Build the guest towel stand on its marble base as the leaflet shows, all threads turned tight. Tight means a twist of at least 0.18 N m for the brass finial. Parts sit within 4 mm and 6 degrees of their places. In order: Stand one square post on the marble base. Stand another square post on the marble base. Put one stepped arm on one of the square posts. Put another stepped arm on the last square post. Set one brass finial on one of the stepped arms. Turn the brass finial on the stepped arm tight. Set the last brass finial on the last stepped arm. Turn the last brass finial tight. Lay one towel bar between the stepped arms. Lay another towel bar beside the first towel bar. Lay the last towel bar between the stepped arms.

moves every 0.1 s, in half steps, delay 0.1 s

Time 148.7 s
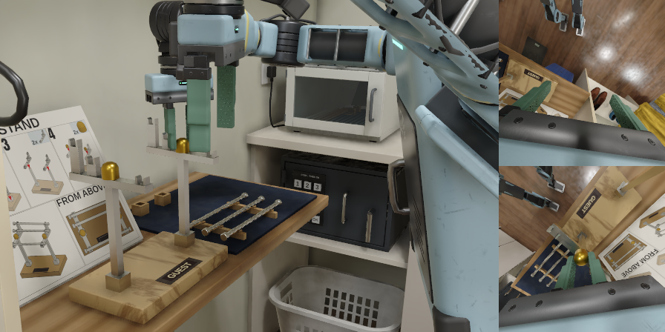C517 R468561489502600499411501455025e516520548 L488537397500600500483500401110e505483322

R500500500498486501500
hold
R500500500
hold
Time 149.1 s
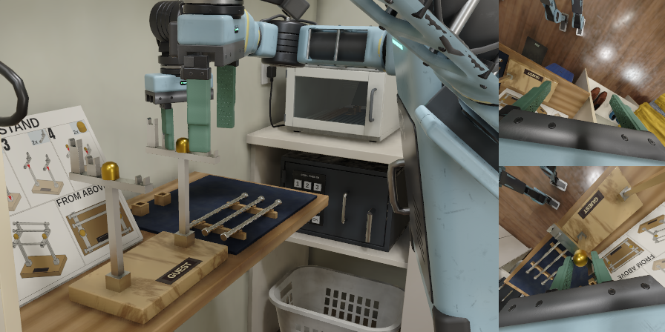C517 R468561489502600498414501448035e516520548 L488537397500600500483500401110e505483322

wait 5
R500492500
R500482500
R500464500
R496450493500498500500
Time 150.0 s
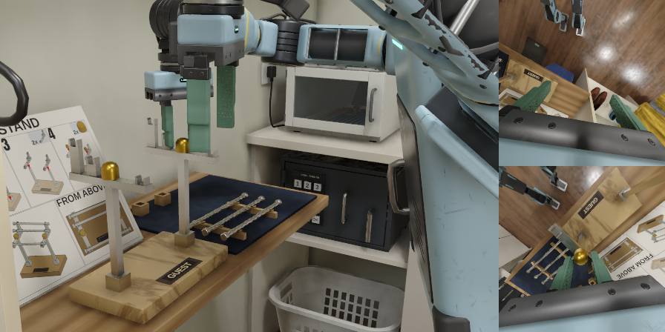C517 R468559489502600498414501448035e516519548 L488537397500600500483500401110e505483322

R482456466500490500500
R467476434500484500500
R457492413500484500500
R453496409501484502500e457484411
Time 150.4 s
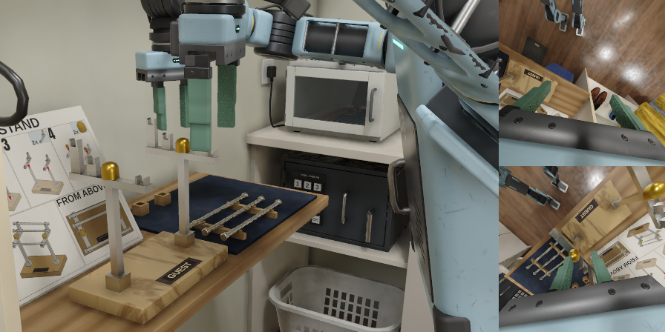C517 R464551481502600498418501443035e511515540 L488537397500600500483500401110e505483322

R455500410501484502500e462484407
R456500409500482503500e467488403
R456504409498482501500e473492398
R456502412500484503500
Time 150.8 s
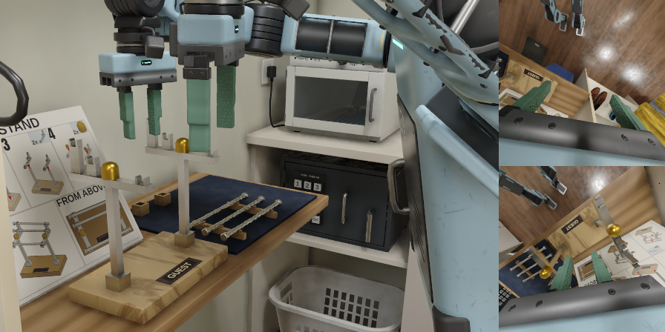C517 R454551461502600499426501433035e503512519 L488537397500600500483500401110e505483322

R465512433501486502500
R478524458501490502500
R490520482498494501500
R496512495498498501500
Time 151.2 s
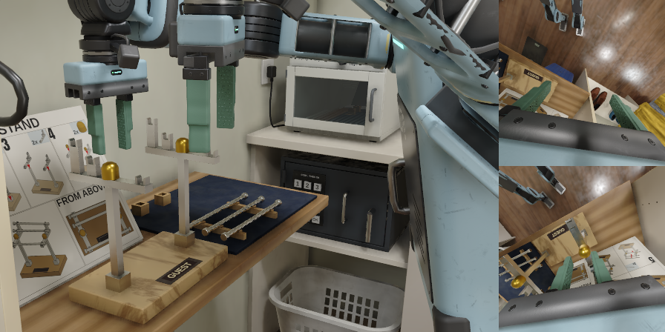C517 R447553446502600500433501425035e500512501 L488537397500600500483500401110e505483322

hold
hold
hold
R501506502
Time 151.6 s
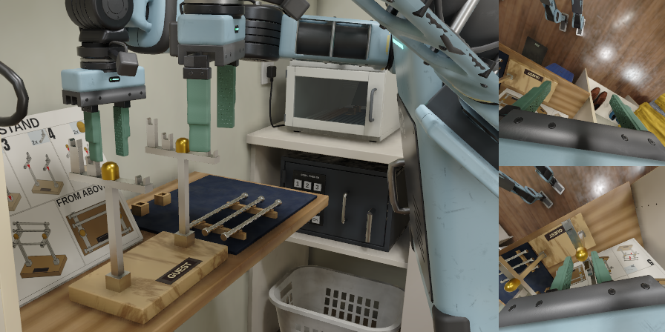C517 R446554446501600499434500425035e500513500 L488537397500600500483500401110e505483322

R501514502
R500526500
R500534500
R500530500
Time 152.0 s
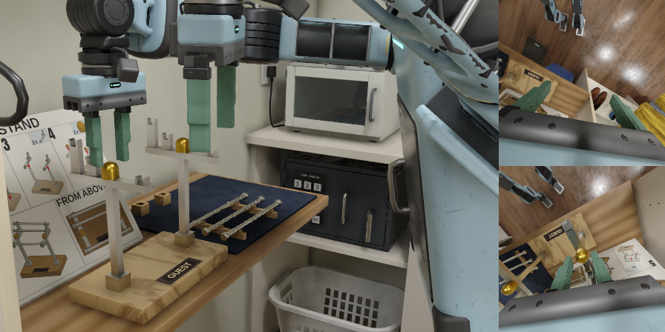C517 R447557446501600499434500425035e500514501 L488537397500600500483500401110e505483322

R500518500
hold
hold
R500500500500500500465
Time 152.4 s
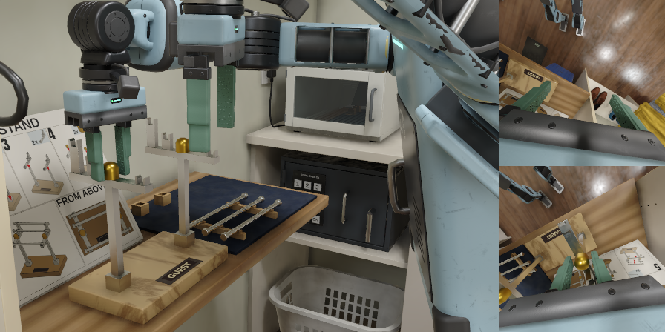C517 R447562446501600499434500425035e500517501 L488537397500600500483500401110e505483322

hold
hold
hold
hold
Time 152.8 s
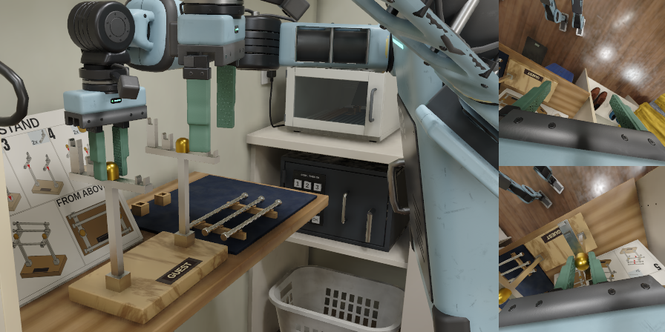C517 R447562446501600499434500425025e500517501 L488537397500600500483500401110e505483322

hold
R500500500500530500500
R500500500502558499500
R500500500502550499500
R500500500500530500500e500494503
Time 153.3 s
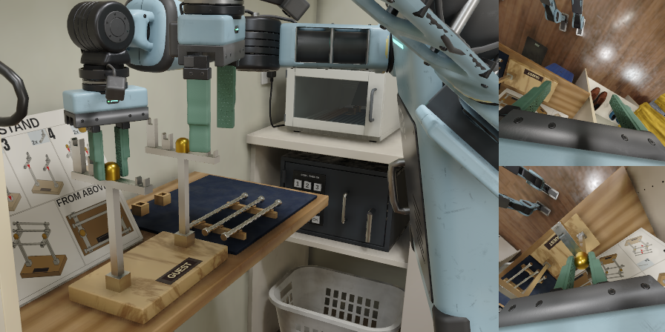C517 R447562446502600500417501444025e500517501 L488537397500600500483500401110e505483322

R498500501500514500500
R498500501
hold
hold
R500500500500490500500
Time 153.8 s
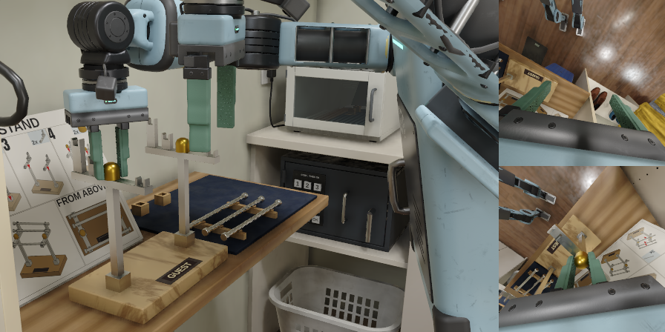C517 R447562446501600499412501452024e500517501 L488537397500600500483500401110e505483322

R500500500500482500510
R500500500500488500500
hold
hold
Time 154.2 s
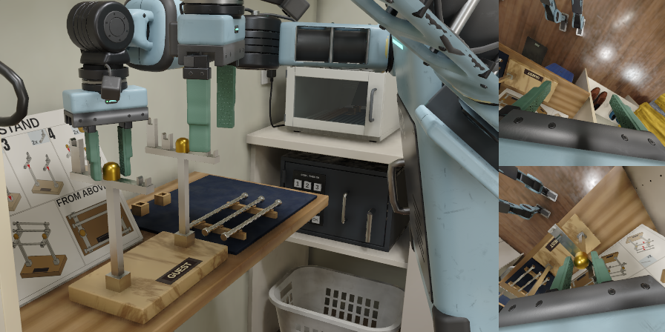C517 R447562446502600499417501445034e500517501 L488537397500600500483500401110e505483322

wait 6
R500492500
R500480500500498500500
R500458500498494501500
R502444509498488501500
